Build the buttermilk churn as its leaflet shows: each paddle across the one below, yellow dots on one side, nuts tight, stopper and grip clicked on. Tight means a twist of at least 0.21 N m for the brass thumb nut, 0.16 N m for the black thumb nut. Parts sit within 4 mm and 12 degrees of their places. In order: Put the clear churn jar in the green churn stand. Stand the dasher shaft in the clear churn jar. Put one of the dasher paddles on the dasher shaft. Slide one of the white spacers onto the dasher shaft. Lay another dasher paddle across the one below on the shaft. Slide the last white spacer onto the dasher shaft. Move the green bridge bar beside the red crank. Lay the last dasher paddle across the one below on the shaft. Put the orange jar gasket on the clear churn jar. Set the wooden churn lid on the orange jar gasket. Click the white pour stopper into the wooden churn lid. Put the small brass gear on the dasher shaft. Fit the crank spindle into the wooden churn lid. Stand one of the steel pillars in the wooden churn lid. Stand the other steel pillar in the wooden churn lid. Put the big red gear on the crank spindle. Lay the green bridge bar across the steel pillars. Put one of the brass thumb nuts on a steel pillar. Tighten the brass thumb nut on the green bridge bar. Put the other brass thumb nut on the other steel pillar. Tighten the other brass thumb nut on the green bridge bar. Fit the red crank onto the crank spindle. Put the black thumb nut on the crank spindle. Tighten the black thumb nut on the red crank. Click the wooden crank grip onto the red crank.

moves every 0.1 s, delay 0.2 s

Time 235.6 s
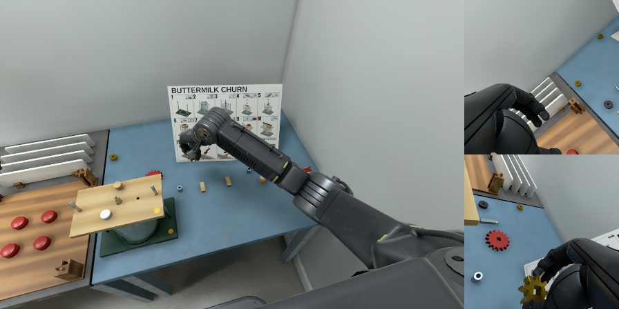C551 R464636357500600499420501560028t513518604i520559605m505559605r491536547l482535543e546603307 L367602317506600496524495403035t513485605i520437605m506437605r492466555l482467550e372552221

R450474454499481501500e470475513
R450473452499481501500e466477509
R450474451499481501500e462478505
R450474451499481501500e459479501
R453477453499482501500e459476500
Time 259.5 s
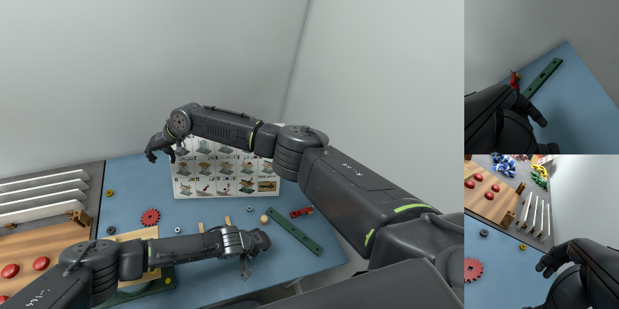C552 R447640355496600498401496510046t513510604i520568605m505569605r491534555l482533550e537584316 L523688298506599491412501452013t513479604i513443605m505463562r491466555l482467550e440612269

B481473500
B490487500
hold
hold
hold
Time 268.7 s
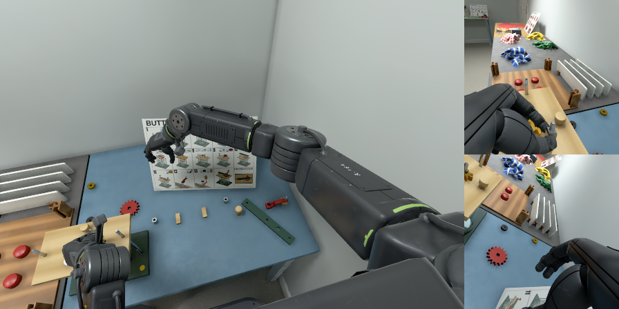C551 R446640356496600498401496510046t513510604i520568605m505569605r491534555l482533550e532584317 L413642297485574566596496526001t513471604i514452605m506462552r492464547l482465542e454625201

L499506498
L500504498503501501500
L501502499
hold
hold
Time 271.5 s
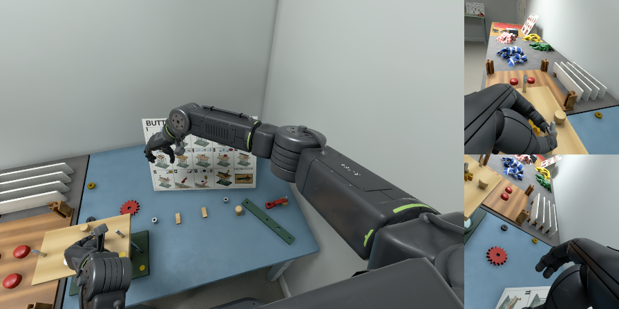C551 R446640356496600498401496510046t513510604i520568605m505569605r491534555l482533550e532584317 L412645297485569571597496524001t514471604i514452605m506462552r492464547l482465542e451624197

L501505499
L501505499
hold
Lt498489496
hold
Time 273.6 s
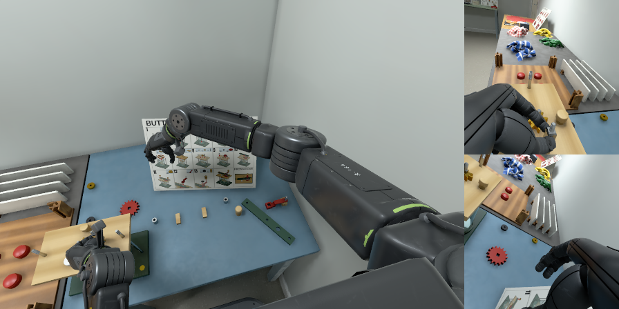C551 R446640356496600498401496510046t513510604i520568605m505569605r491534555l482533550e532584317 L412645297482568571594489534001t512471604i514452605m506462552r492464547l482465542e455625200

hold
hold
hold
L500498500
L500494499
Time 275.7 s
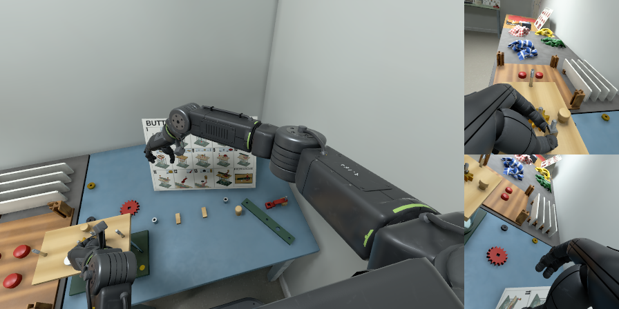C551 R446640356496600498401496510046t513510604i520568605m505569605r491534555l482533550e532584318 L412647297481567571593490534001t515471604i514452605m506462552r492464547l482465542e455625200

L501494500
L501493500
hold
hold
hold
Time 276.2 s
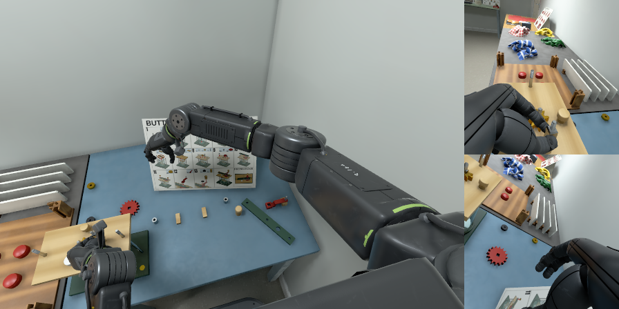C551 R446640356496600498401496510046t513510604i520568605m505569605r491534555l482533550e532584317 L412645297481568571593490534001t514471605i514452605m506462552r492464547l482465542e456625200

hold
hold
L500501499
L499502498
L499503498
L500503498
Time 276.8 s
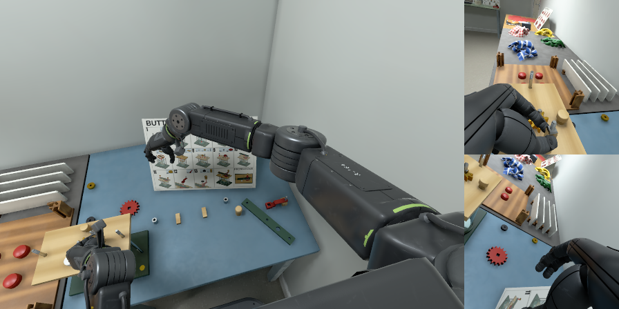C551 R446640356496600498401496510046t513510604i520568605m505569605r491534555l482533550e532584317 L412645297481568571593490534001t514471605i514452605m506462552r492464547l482465542e456625200

L501503498
L501503499
Lt499489496
L500502501
hold
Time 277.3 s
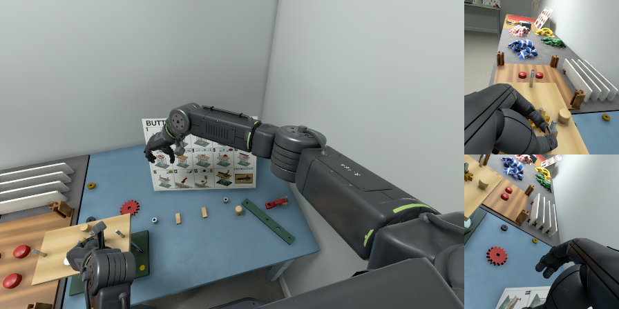C551 R446640356496600498401496510046t513510604i520568605m505569605r491534555l482533550e532584317 L412646297481568571593490534001t514471605i514452605m506462552r492464547l482465542e456624200

L499501500
L500501498
L500501497
L502501497
Le497500499
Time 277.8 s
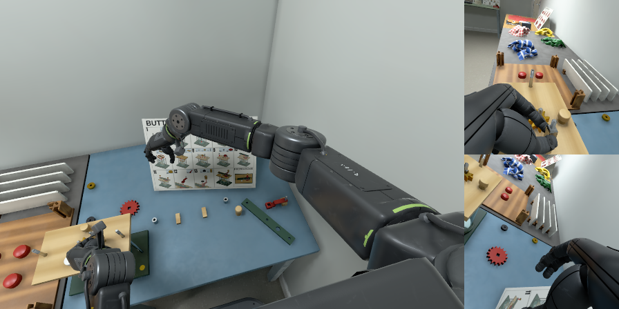C551 R446640356496600498401496510046t513510604i520568605m505569605r491534555l482533550e532584317 L411647297481568571593490534001t514471604i514452605m506462552r492464547l482465542e456625200

L503501499
L503501501
L503501502
L502501503
L500501502
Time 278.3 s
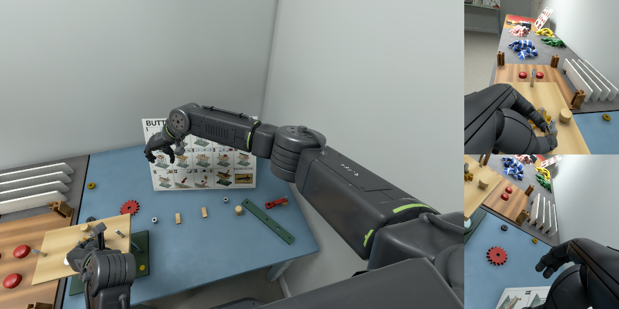C551 R446640356496600498401496510046t513510604i520568605m505569605r491534555l482533550e532584318 L412646297481567571593490534001t514471604i514452605m506462552r492464547l482465542e455624200

L498501501
L497501500
L497501498
L499501497
L500501496
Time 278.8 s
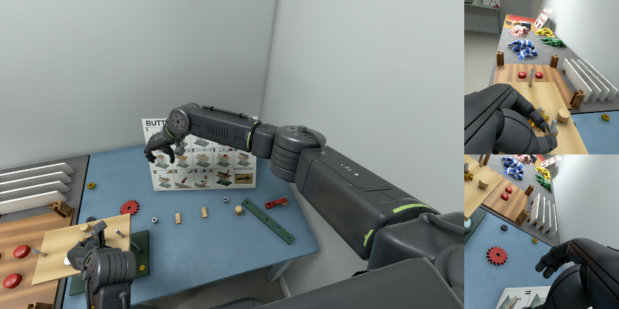C551 R446640356496600498401496510046t513510604i520568605m505569605r491534555l482533550e532584317 L411646297481568571593490534001t514471604i514452605m506462552r492464547l482465542e455625200

L502501498
L503501500
L503502501
L502503501t498490496
hold
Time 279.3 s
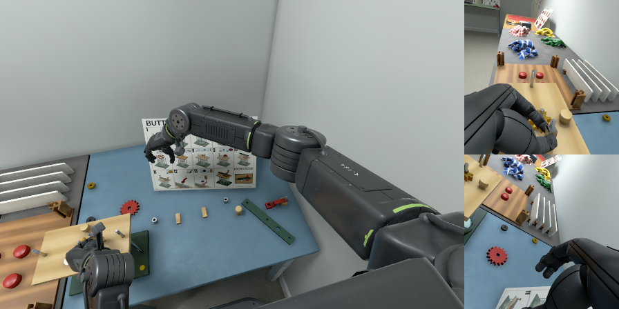C551 R446640356496600498401496510046t513510604i520568605m505569605r491534555l482533550e532584318 L411647297481567571593490534001t514470604i514452605m506462552r492464547l482465542e455624200

L501503500
hold
hold
L501498500
L501494499
L501493499
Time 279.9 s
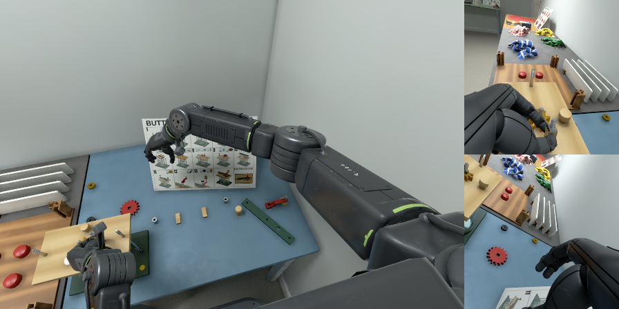C551 R446640356496600498401496510046t513510604i520568605m505569605r491534555l482533550e532584318 L411647297481567571593490534001t514471604i514452605m506462552r492464547l482465542e455625200

L501495499
hold
hold
L503499501
L504500502
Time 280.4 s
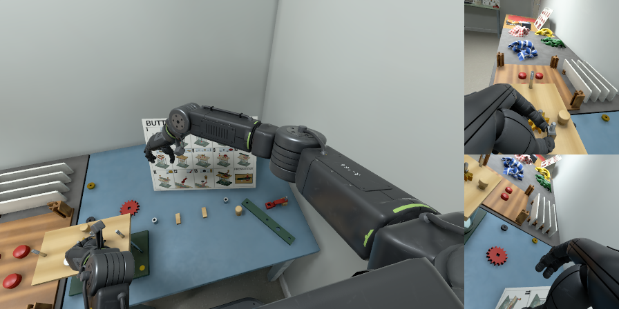C551 R446640356496600498401496510046t513510604i520568605m505569605r491534555l482533550e532584317 L412645297481568571593490534001t511470603i514452605m506462552r492464547l482465542e456625200

L504501502t503490497
L502503501
L501503500
L501503499
L500502499
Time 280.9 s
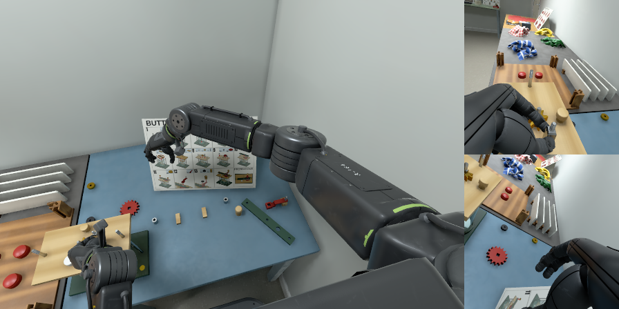C551 R446640356496600498401496510046t513510604i520568605m505569605r491534555l482533550e532584317 L413646297481568571593490534001t512471604i514452605m506462552r492464547l482465542e456625201

L500502500
hold
L499501500
L499501498
L500501497
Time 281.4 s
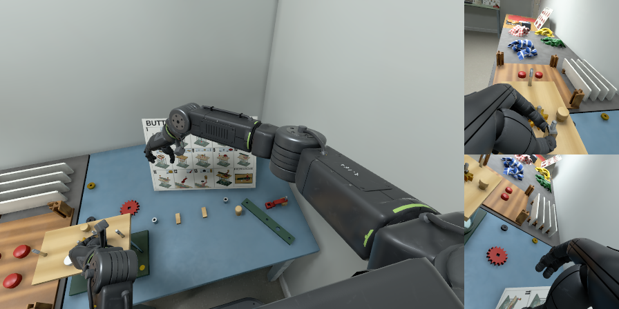C551 R446640356496600498401496510046t513510604i520568605m505569605r491534555l482533550e532584318 L412646298481568571593490534001t513471604i514452605m506462552r492464547l482465542e456625201

L502501497
L503501498
L504501499
L503501501
L502501502e497501503
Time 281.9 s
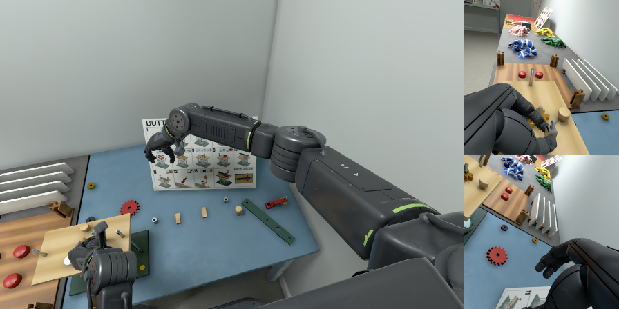C551 R446640356496600498401496510046t513510604i520568605m505569605r491534555l482533550e532584317 L412647297481567571593490534001t513471604i514452605m506462552r492464547l482465542e456624200

L501501503
L499501503
L498501502
L497501500
L497501498
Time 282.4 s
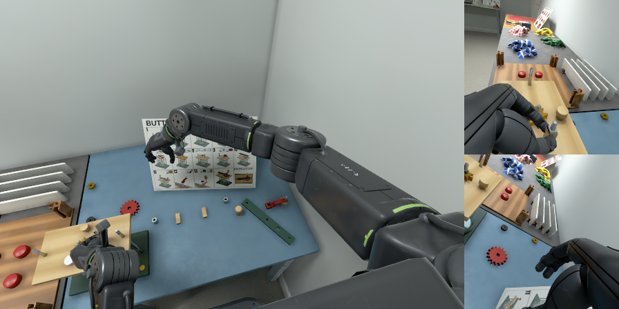C551 R446640356496600498401496510046t513510604i520568605m505569605r491534555l482533550e532584317 L413647298481567571593490534001t513471604i514452605m506462552r492464547l482465542e456625201

L498501496
L500501495
L502501497
L503501500
hold
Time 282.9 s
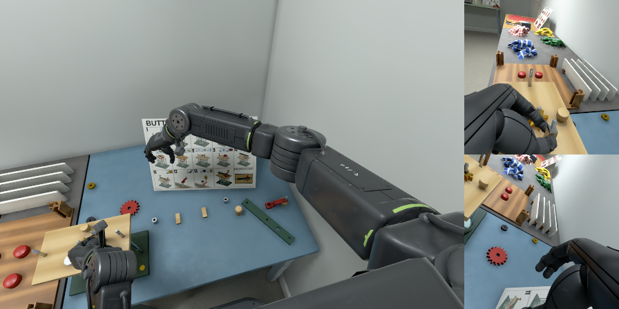C551 R446640356496600498401496510046t513510604i520568605m505569605r491534555l482533550e532584317 L412647297481568571593490534001t514471604i514452605m506462552r492464547l482465542e455625200

L502503501
hold
hold
hold
L500498500
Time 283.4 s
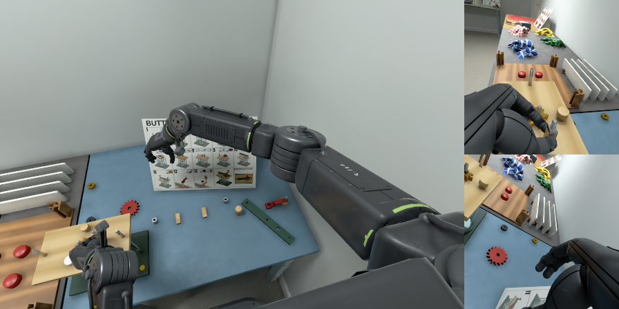C551 R446640356496600498401496510046t513510604i520568605m505569605r491534555l482533550e532584317 L412647298481567571593490534001t514471604i514452605m506462552r492464547l482465542e456625201

L500494500
L500493500
hold
L501497498
hold
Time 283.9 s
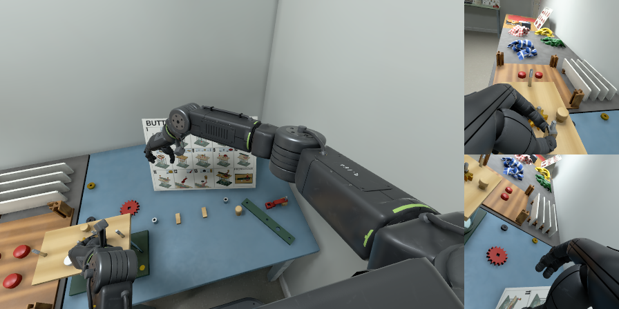C551 R446640356496600498401496510046t513510604i520568605m505569605r491534555l482533550e532584317 L412646298481568571593490534001t513471604i514452605m506462552r492464547l482465542e456625201

hold
hold
L499501499
L498502498
L498503498
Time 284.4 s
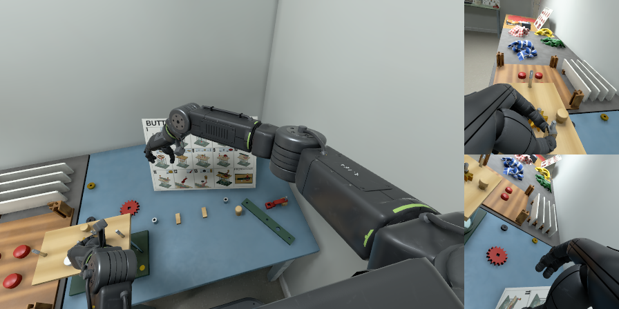C551 R446640356496600498401496510046t513510604i520568605m505569605r491534555l482533550e532584317 L413645297481568571593490534001t513471604i514452605m506462552r492464547l482465542e456625201

L499503498
L500503498
L501503499
L501502500
L500502501
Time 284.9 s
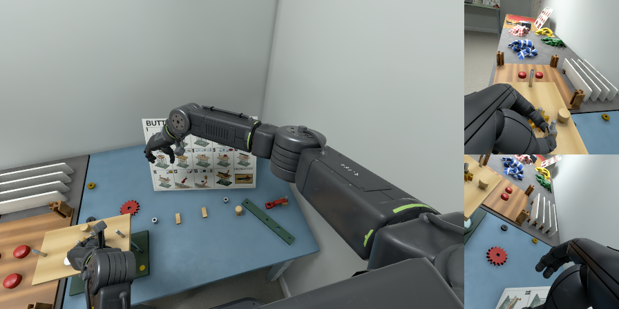C551 R446640356496600498401496510046t513510604i520568605m505569605r491534555l482533550e532584317 L412647297481568571593490534001t513471604i514452605m506462552r492464547l482465542e456625200

hold
L499501499
L499501498
L500501496
L502501497
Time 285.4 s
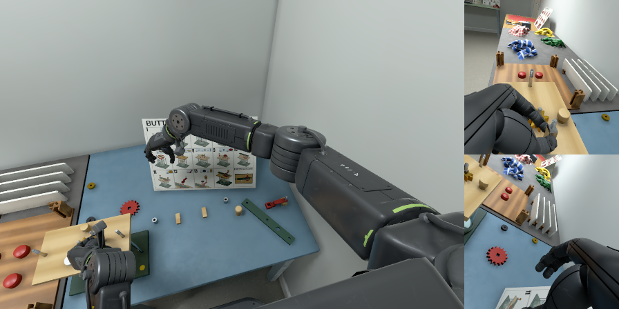C551 R446640356496600498401496510046t513510604i520568605m505569605r491534555l482533550e532584317 L411647297481568571593490534001t514471604i514452605m506462552r492464547l482465542e455625200

L504501497t499490497
L505501499
L505501501
L503501503e497502504
L501501504
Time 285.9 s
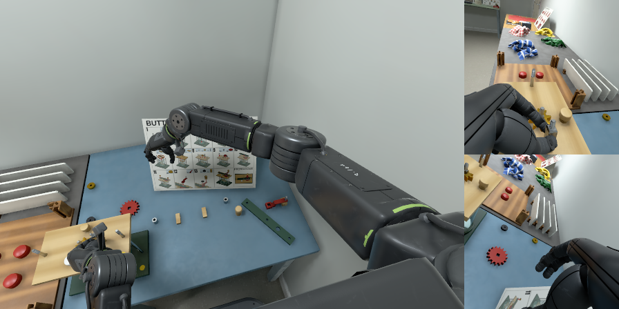C551 R446640356496600498401496510046t513510604i520568605m505569605r491534555l482533550e532584317 L412647297481567571593490534001t514471604i514452605m506462552r492464547l482465542e456624200

L498501503
L497501502
L496501500
L497501498
L498501496
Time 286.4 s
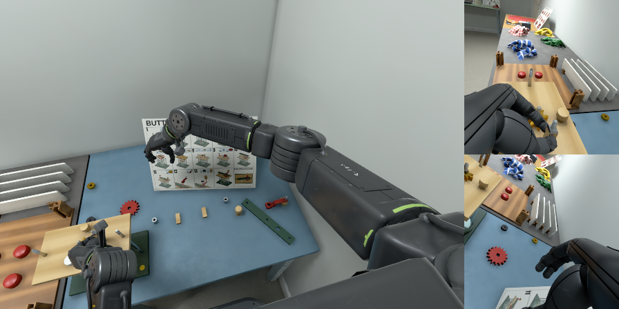C551 R446640356496600498401496510046t513510604i520568605m505569605r491534555l482533550e532584317 L411647298481568571593490534001t514471604i514452605m506462552r492464547l482465542e455625201

L500501495
L502501497
L504501500
L504502501
L503503501
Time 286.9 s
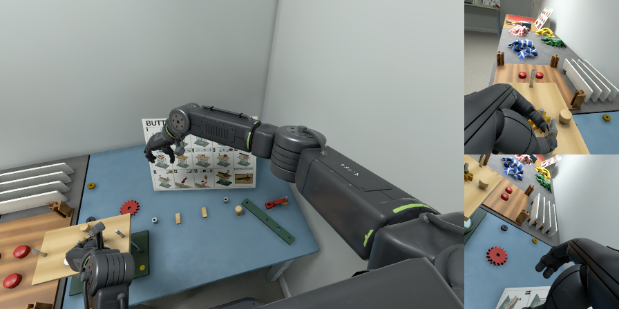C551 R446640356496600498401496510046t513510604i520568605m505569605r491534555l482533550e532584318 L411647297481568571593490534001t514471604i514452605m506462552r492464547l482465542e455625200

hold
hold
hold
L501498500
L501494500
L501494500
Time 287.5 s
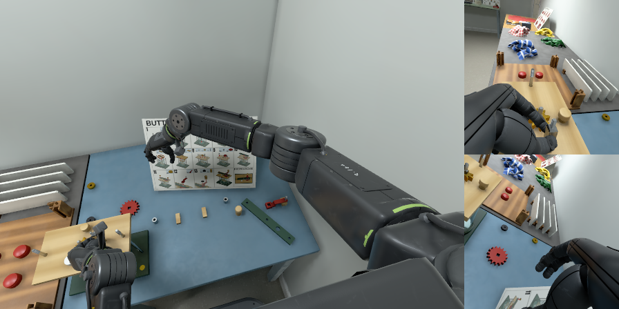C551 R446640356496600498401496510046t513510604i520568605m505569605r491534555l482533550e532584318 L411647297481567571593490534001t514471604i514452605m506462552r492464547l482465542e455625200

L501495499
hold
hold
hold
hold
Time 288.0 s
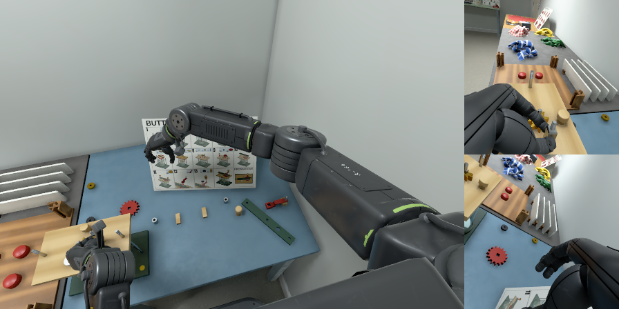C551 R446640356496600498401496510046t513510604i520568605m505569605r491534555l482533550e532584317 L412645297481568571593490534001t512471604i514452605m506462552r492464547l482465542e456625200

L501500500
L501501501
L502502501
L501503500
L501503499
L500503499
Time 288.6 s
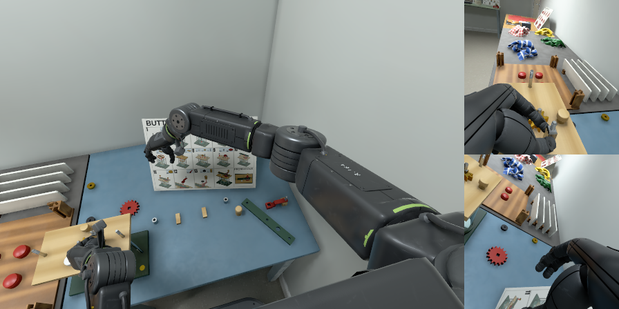C551 R446640356496600498401496510046t513510604i520568605m505569605r491534555l482533550e532584317 L412646297481568571593490534001t512471604i514452605m506462552r492464547l482465542e456625200

L500502500
L500502501
L499502501
L499502500
L499501498
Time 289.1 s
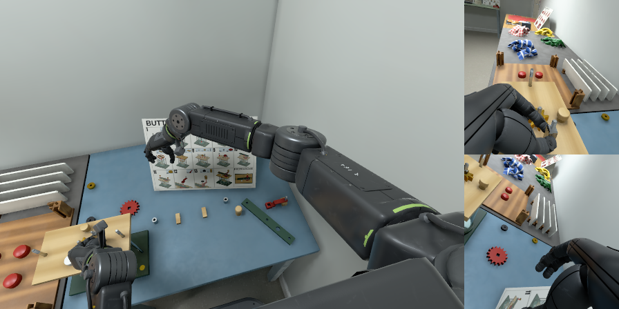C551 R446640356496600498401496510046t513510604i520568605m505569605r491534555l482533550e532584318 L412647298481567571593490534001t513471604i514452605m506462552r492464547l482465542e455625201

L500501496
L502501496
L504501497
L505501499
L505501501
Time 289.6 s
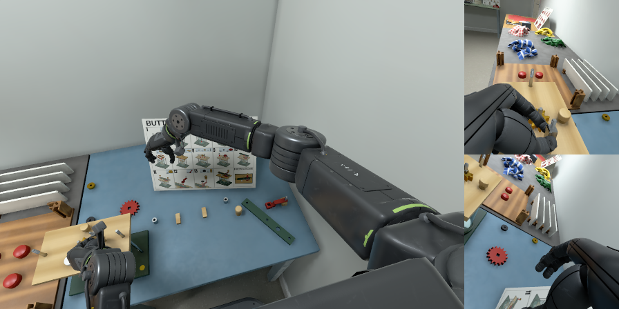C551 R446640356496600498401496510046t513510604i520568605m505569605r491534555l482533550e532584317 L411647297481567571593490534001t514471604i514452605m506462552r492464547l482465542e455625200

L503501503
L501501504
L499501504
L497501503
L496501500e493501501
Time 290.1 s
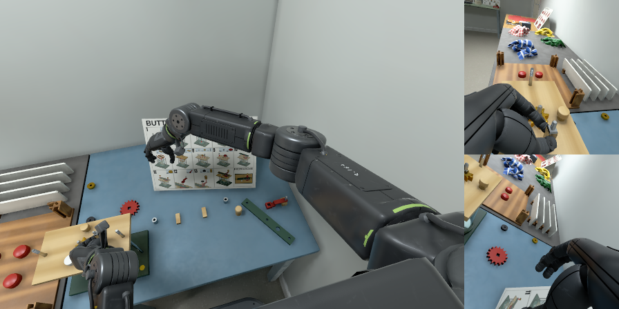C551 R446640356496600498401496510046t513510604i520568605m505569605r491534555l482533550e532584318 L412647298481567571593490534001t513471604i514452605m506462552r492464547l482465542e456625201

L495502497
L497502494
L500501494
L503501497
L505501500
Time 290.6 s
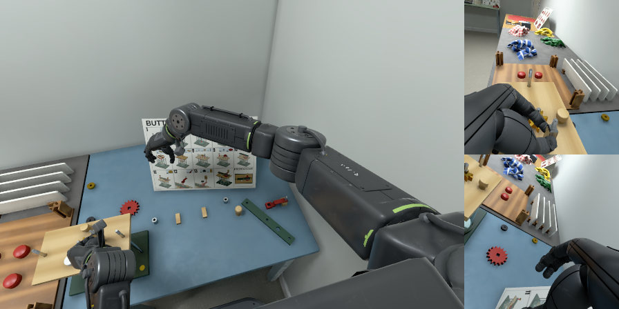C551 R446640356496600498401496510046t513510604i520568605m505569605r491534555l482533550e532584317 L411647297481568571593490534001t514471604i514452605m506462552r492464547l482465542e455625200

L504502502
L503503501
hold
hold
L501498500
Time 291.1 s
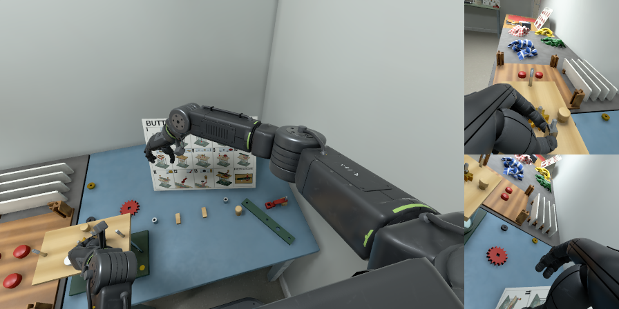C551 R446640356496600498401496510046t513510604i520568605m505569605r491534555l482533550e532584317 L412647297481567571593490534001t514471604i514453605m506462552r492464547l482465542e455625200

L500494500
L500494500
hold
hold
hold
